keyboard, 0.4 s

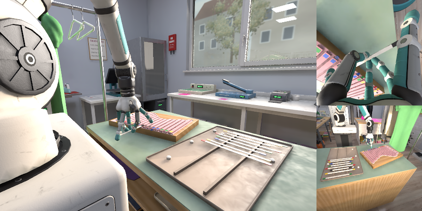R -126 242 653, 2 100 3, -83 0 57, 10, tips 0 -12 147, 106 -35 135, 8 11 147, -8 10 147, -106 -34 135. Base. Camera 299, 0 21 98, 100 2 0

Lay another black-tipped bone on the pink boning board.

> d2 f14 w1 q1 x10
